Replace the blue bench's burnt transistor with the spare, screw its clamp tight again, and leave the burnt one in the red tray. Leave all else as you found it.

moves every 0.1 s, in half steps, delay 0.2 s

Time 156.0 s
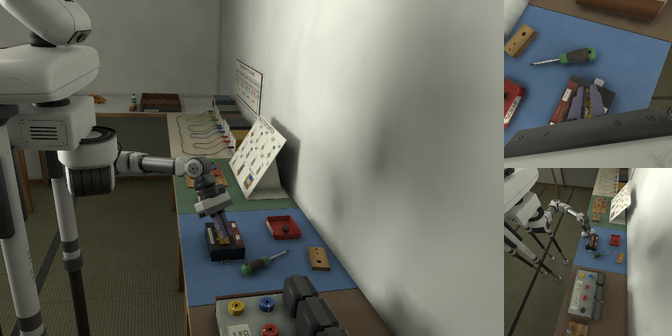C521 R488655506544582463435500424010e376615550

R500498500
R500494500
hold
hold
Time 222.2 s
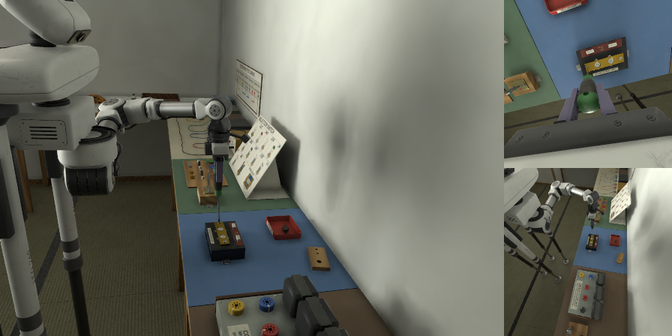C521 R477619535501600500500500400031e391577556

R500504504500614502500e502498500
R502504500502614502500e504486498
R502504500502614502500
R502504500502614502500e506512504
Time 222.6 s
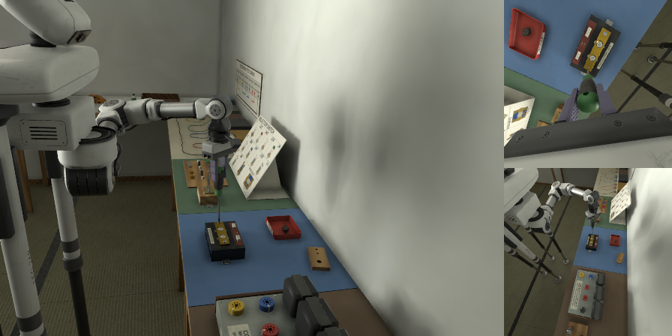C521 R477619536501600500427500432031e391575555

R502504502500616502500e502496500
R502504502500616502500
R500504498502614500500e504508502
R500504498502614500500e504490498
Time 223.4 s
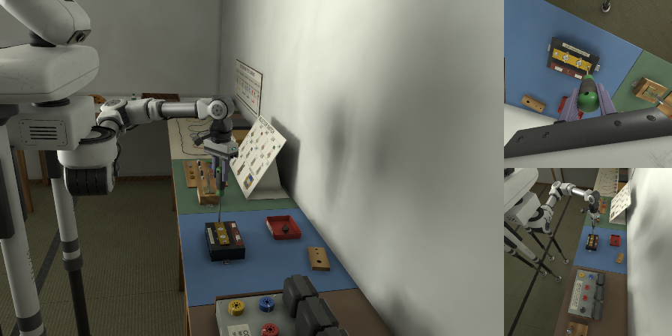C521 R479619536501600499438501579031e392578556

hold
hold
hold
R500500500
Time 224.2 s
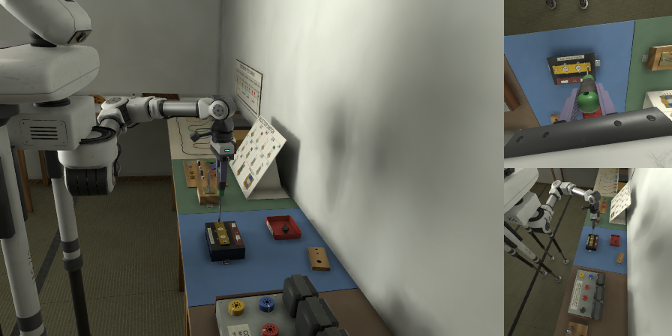C521 R479618536500600499453501588031e392573555

R498500500500388502500
R496500500500388502500e490454486
R492500504498388500500
R496498504498388502500e490466488
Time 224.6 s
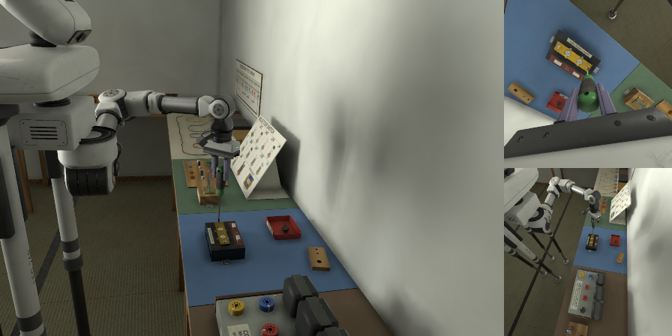C521 R478618536500600499404500527031e390565553

R496500498500388502500e498490496
R496500496500388502500
R498500500498388502500e496504502
R498500498498386502500e498502502
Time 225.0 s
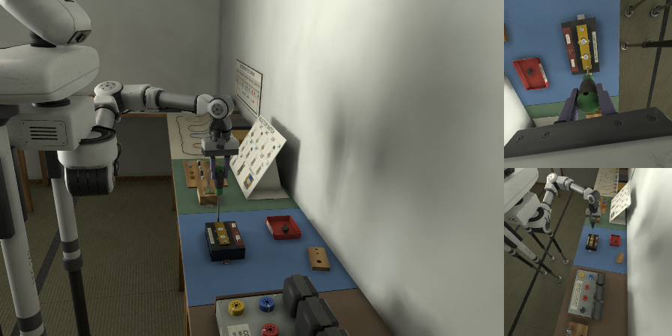C521 R477618536500600500415500448031e389561551

R498500494500386500500e498510504
R498500496500388500500
R498500498498388500500e498500500
R498500498498388500500e500502500
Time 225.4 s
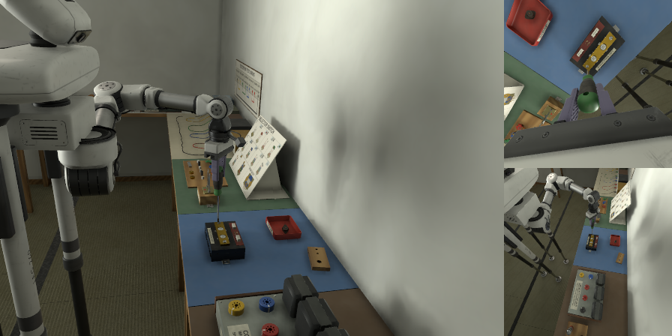C521 R477618535500600500491500400031e389561551

R500500496498388500500e502508502
R502500496498388500500e504500500
R502500496498388500500e506506502
R504500498498386502500e506502502
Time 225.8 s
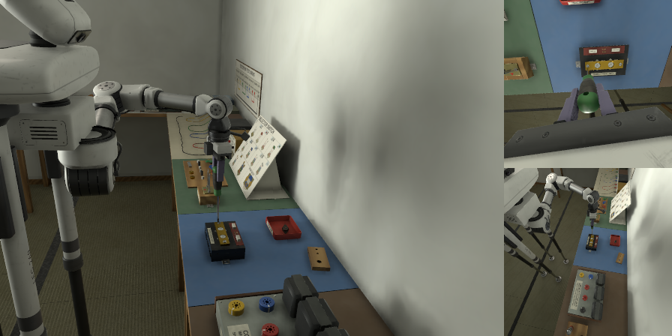C521 R477618535500600499559499419031e388562551

R506500498498386502500e506492498
R504500496500388500500e504498500
R502500498500388500500e502500500
R502500502498388500500e504508502
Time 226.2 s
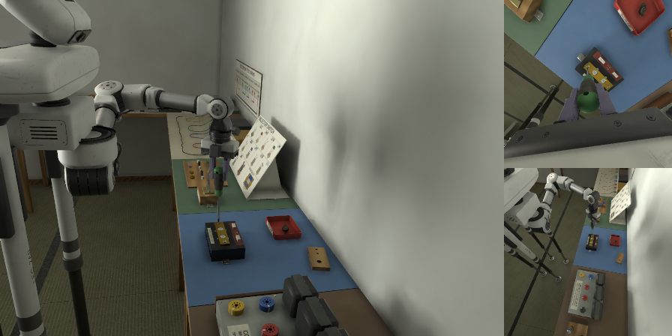C521 R477618534500600500599500489031e390561551

R502502502498394500500
R502508502498432500500
R502512498500482502500
R500512498500542502500e506526510
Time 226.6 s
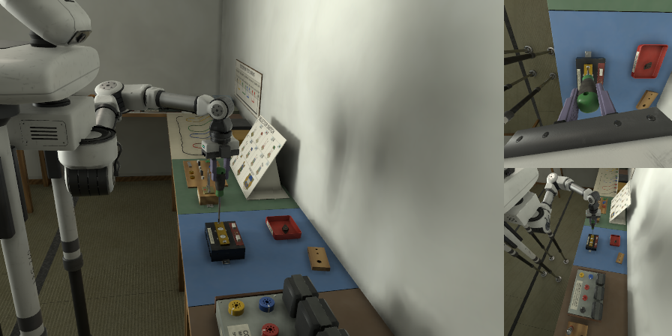C521 R478619535501600500583499555031e389560551

R498510498500588502500e502544516
R494510500500610500500
R494510500500614500500e498528508
R494510502500616500500
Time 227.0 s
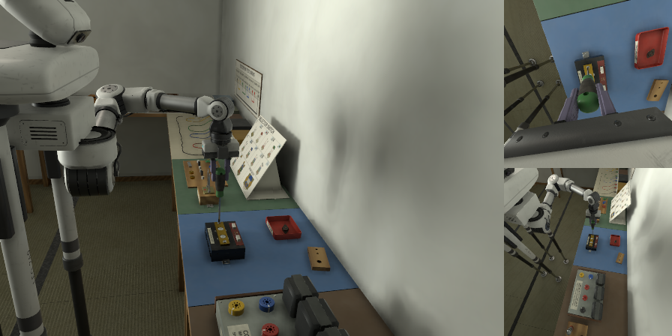C521 R478619534501600500600499508031e390566553

R496510502500616502500
R498510502500616502500
R496510500502614502500
R498510500502614502500
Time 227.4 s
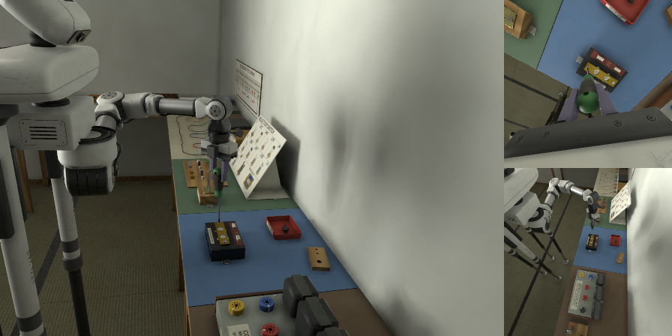C521 R477619535501600500566499425031e390572554

R498510504500616502500
R498510504500616502500e498510502
R498510504500616502500e500502500
R498510502502616502500e502510502
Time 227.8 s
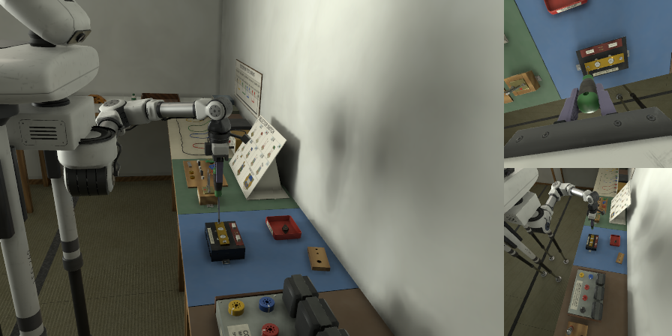C521 R477619535501600500500500400031e390576555

R500510502502616502500e502500500
R502510502502616504500e508498500
R504510500502614504500e508510504
R500510502502616502500e504500500
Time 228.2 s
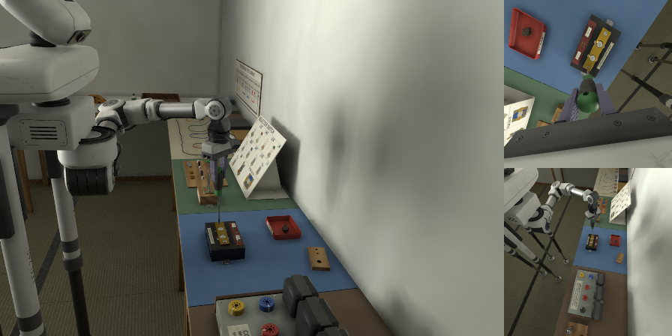C521 R477619536502600500427501432031e390576555

R502510504500616502500e504500500
R502510502500616502500e508510502
R502510500502616502500e506496500
R502510498502616502500e506498500
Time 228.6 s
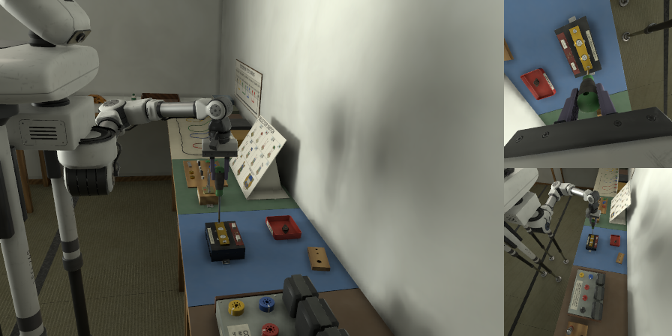C521 R478619536501600499402502518031e391577556

R502510498502614502500e508516504
R502510496504616502500e508498500
R502510498502608502500e502494500
R500510498502570502500e504500500
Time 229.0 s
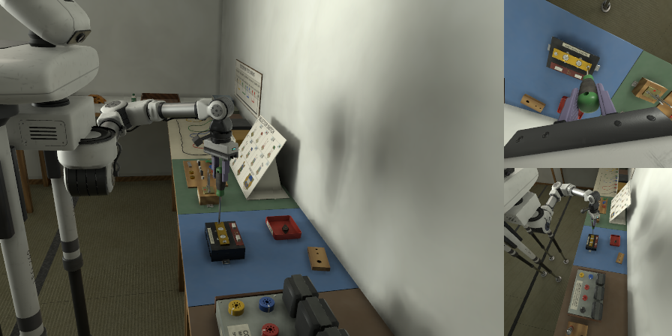C521 R479619536501600499438501579031e392577556

hold
R498510500500508502500
hold
hold
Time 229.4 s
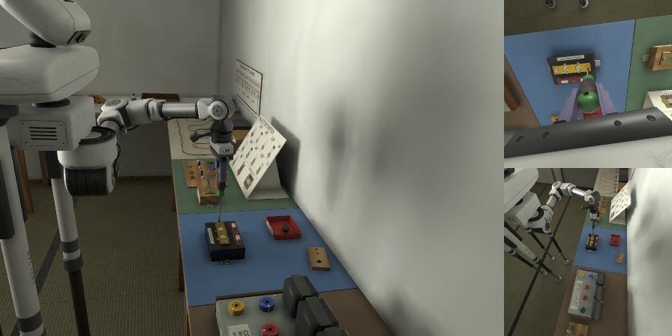C521 R479619536501600499464501593031e392577556

R500500500
R498494500500496502500
R498492500500456502500
R498492500500414502500
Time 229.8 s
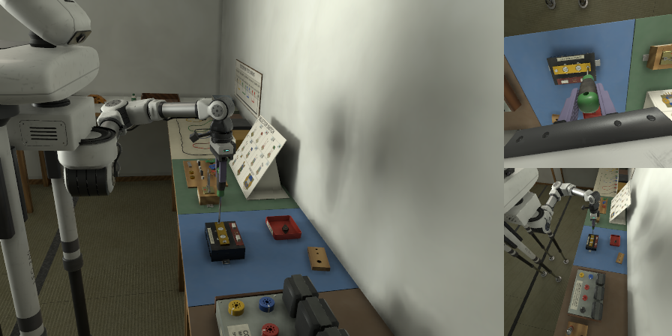C521 R479619536501600499463501593031e392576556

R498498504498392502500
R500500504498388502500
R496500502498388500500
R496498502498388500500e488456486
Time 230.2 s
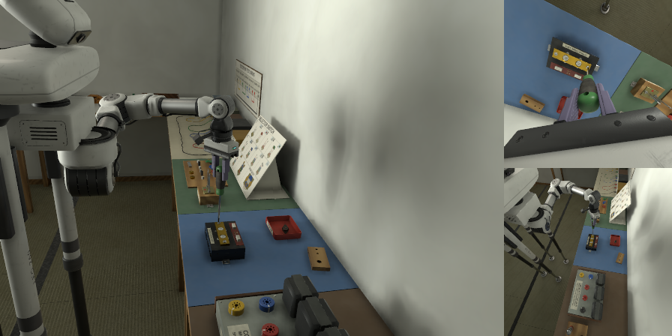C521 R478618536500600499407500537031e391570554

R494498500498388500500
R498500500498388502500e494464488
R498500500498388502500e496492498
R496500500498388500500e496498498
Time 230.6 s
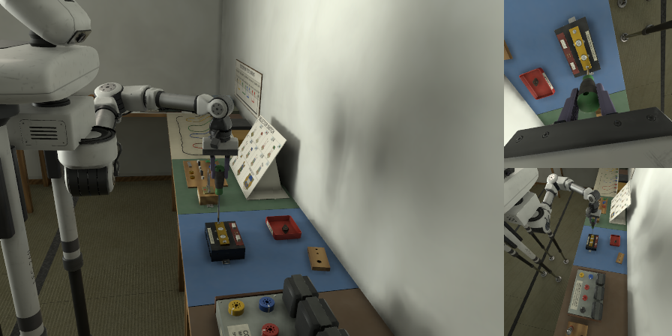C521 R477618536500600499406500466031e389561551

R496500496500388500500e496508502
R498500494500388502500
R500500496498388502500e500504502
R498500498498386500500e498502500
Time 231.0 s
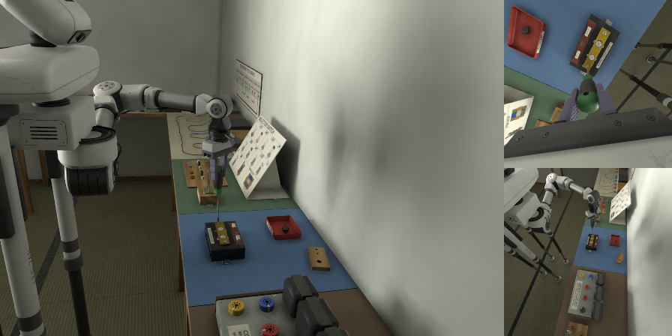C521 R477618536500600500461500408031e389561551

R498500498498386500500e500508502
R500498494500388500500e502496498
R500500496498388500500e502502500
R504500498498388502500e504496500
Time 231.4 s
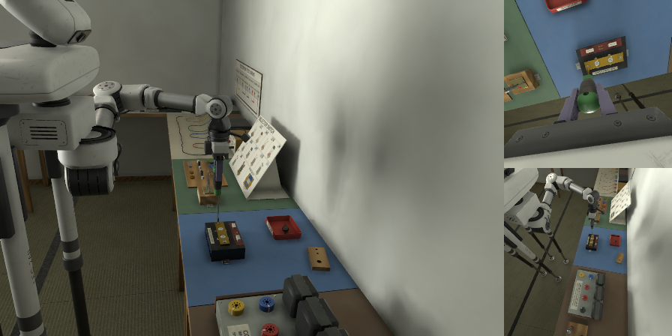C521 R477618535500600500541500409031e388562551

R504500498498388502500e506502502
R506500496500388502500e506500502
R502500496500386500500e502494498
R502498500498386500500e502498500
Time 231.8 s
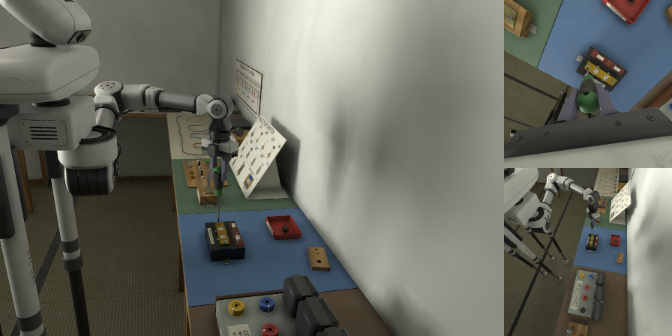C521 R477618534500600500595500468031e390562551

R502500500498388500500e502500500
R506502502498396502500e506508504
R504510500500434502500
R500514500500480500500e502516506
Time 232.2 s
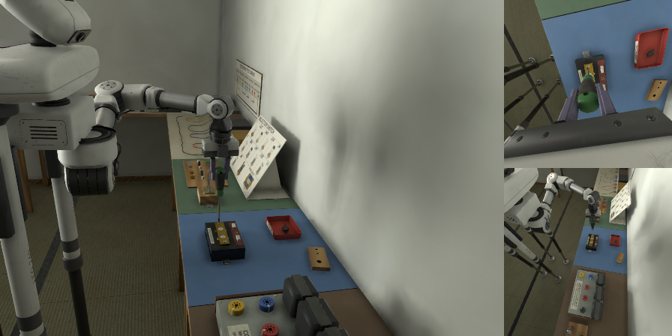C521 R478618534500600499588500547031e390562552

R498512498500532500500
R496512498500568500500
R496510498500586500500
R494510498500592500500e498520504
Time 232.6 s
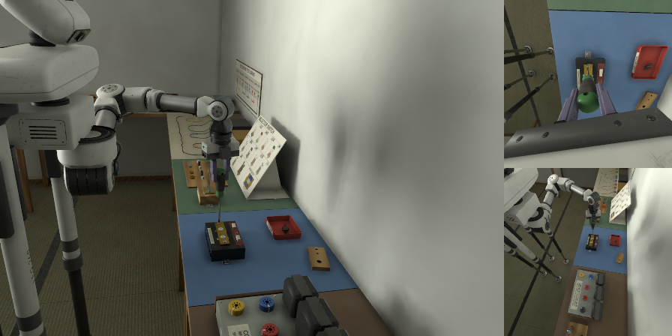C521 R478619534501600501596499528031e391565553

R498510500500594502500
R498510500500592502500
R498510500500592502500
R494510500500588500500
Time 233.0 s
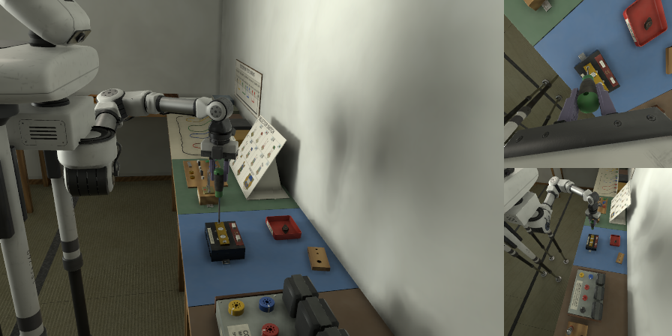C521 R477619534500600501596500471031e390569554

R494510502498558500500
R498510500498524502500
hold
hold
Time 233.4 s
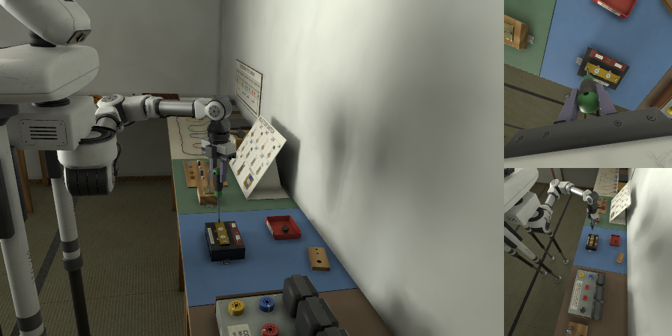C521 R477619535501600500577499436031e390573555

R500510502498532502500
R500510500500560502500
R500510502500572502500
R500510500500570502500
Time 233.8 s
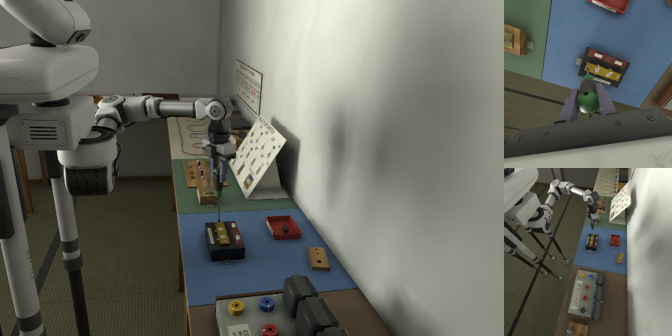C521 R477619535501600500563499423031e391574555

R500510500500546502500
R500510498
R498510500498508500500
hold
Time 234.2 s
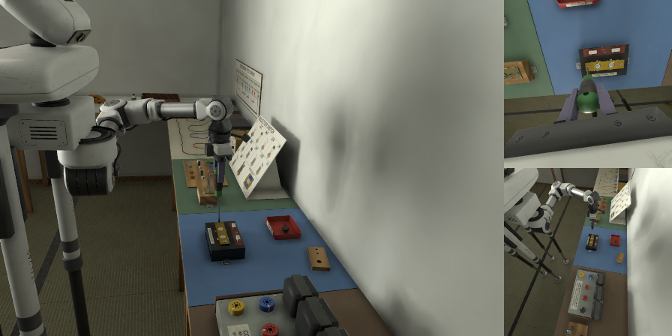C521 R477619535500600500537500407031e391576556

hold
R500490496500504502500
R502474490e508468494
R509462470498506502500e514444490
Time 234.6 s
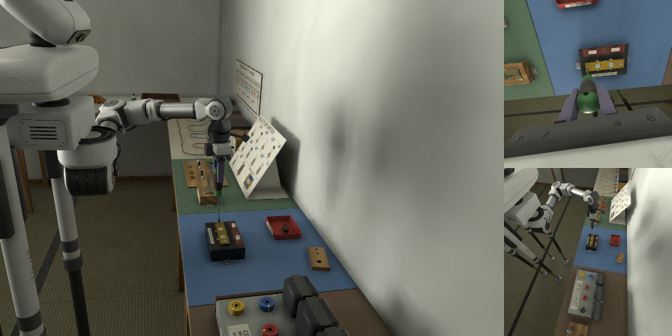C521 R477619535501600500536500407031e391577555

R516454440498508500500
R525478409500506500500
R533500395500506500500
R526508417498506500500
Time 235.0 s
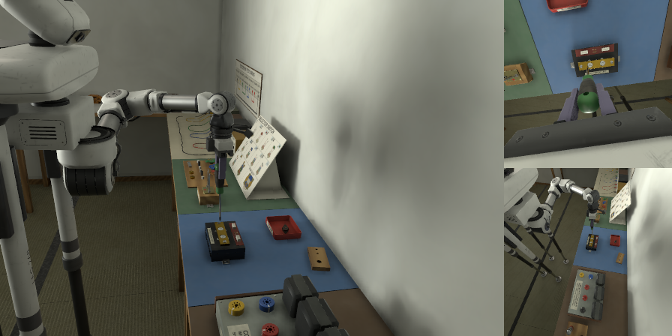C521 R480613523500600500532500405031e398567554

R514510446
R505506474
hold
hold
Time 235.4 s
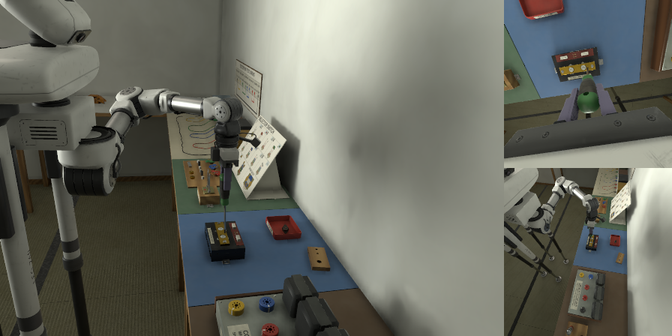C521 R484615511500600500530500405031e406565554

hold
R500506492
R503512482502500500500
R503514480
R502512486
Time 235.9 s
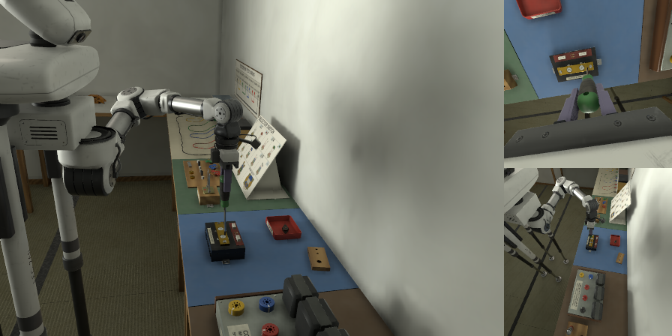C521 R485616509500600500530500405031e408565554

R500510494
R500510498
R500514498
R496516500500508498500
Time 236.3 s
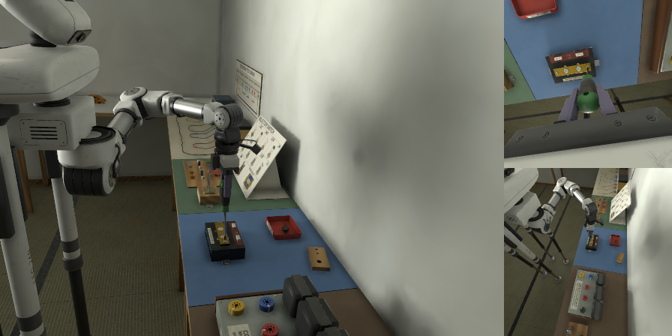C521 R485618507500600500530500405031e409565554

R498512502500544498500
R500512502500584500500
R500512502502606500500
R500510504500602500500
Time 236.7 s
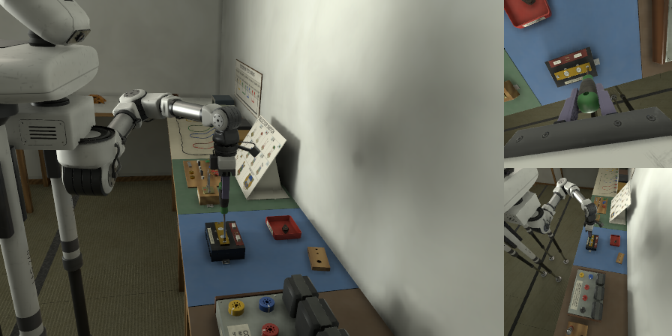C521 R484619507500600501499501400031e409569555

R498510502500570500500
R498510500500534500500
hold
R500510498
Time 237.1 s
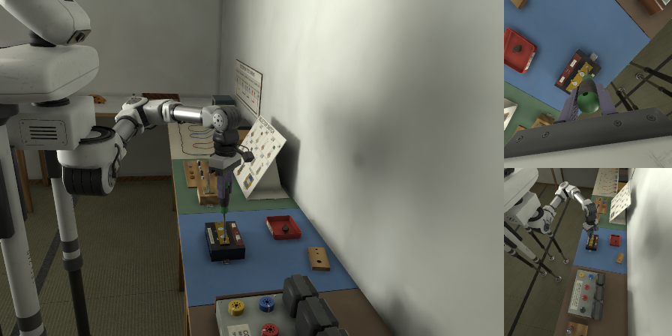C521 R484619508501600500455501410032e409574556

R502508498500508502507
R502492498
R502474498
R506458498496512498500
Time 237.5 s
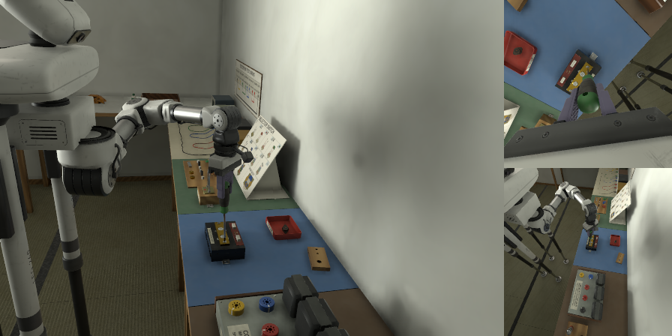C521 R484619508500600501455501411032e410574556

R516448502490518496507
R538476505480530491500
R566500512468544487500
R582512510463552481500
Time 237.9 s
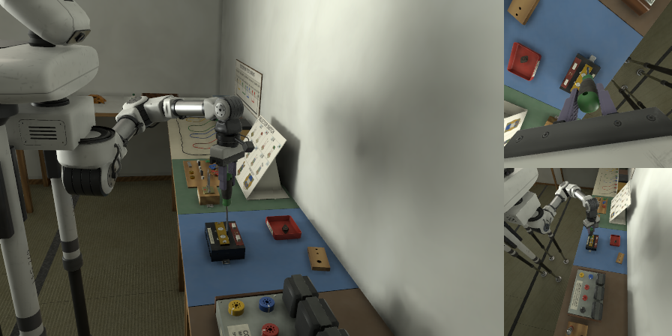C521 R488612508503600493442496418032e412575556

R586516508463556475500
R584530508463556467500
R582546506465552465500
R570570502473542469500
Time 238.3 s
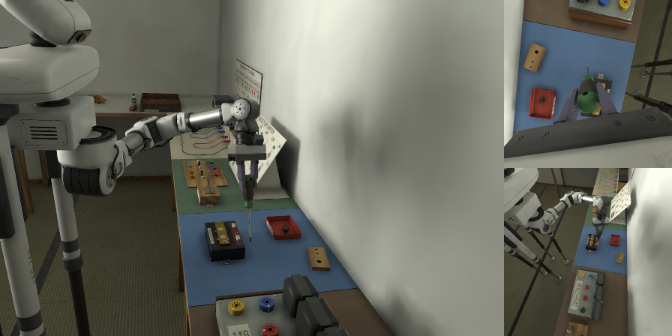C521 R506615510511592462414490450032e420594556

R552590499481530475500
R528592499490516486500
R510584502496506494500
R498564516
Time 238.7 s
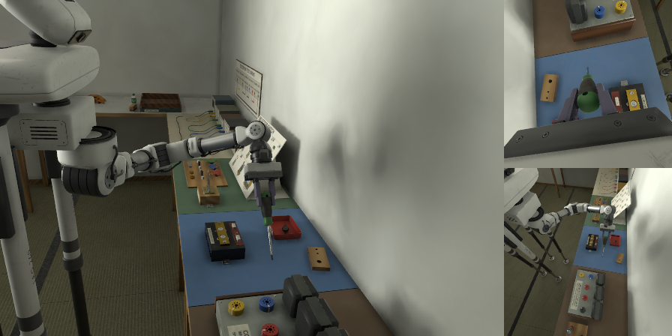C521 R518633510515582445404500473032e424613553

R493548526504500500500
R491552544508500502500
R486568558512500504500
R486582560514500504500
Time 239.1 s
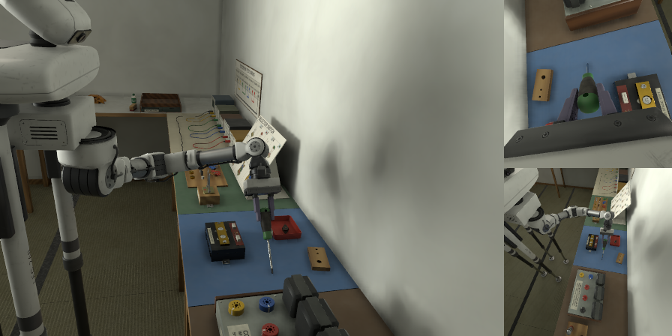C521 R517645516515583447404501474032e421618552

R489586548516500504500e484526494
R491584534516500504500e490526492
R495574524514500504500e492520494
R498554514510500502500e494512496
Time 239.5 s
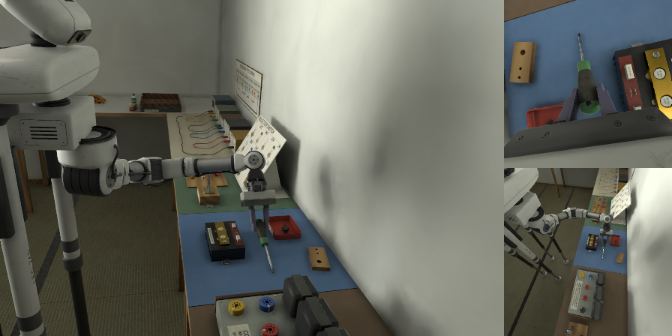C521 R514663526512589455404500474032e418623551

R498534508
R498514504
R498502500502500500500
hold
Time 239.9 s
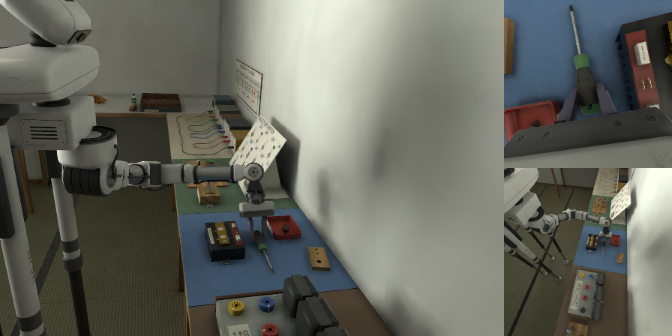C521 R513671528512590459404500474032e417625550

hold
R500500500498500500524
hold
hold
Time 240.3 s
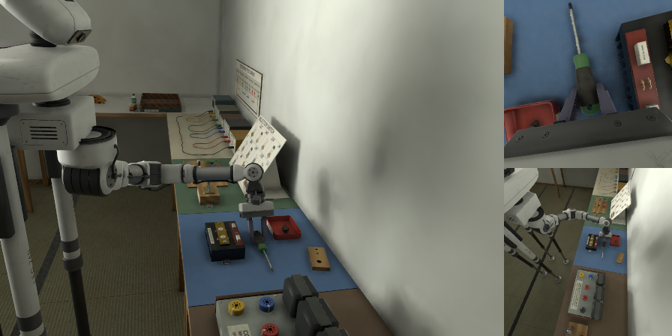C521 R513671528512591460404501473032e417625550

hold
hold
hold
R500498500
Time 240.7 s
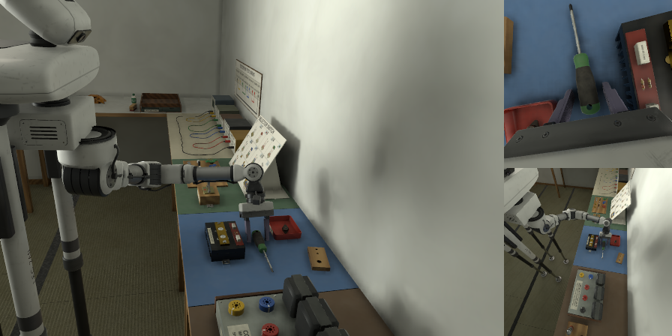C521 R513671528512591459404500473056e417625550

R498482508
R496462516
R487436524
R479416521
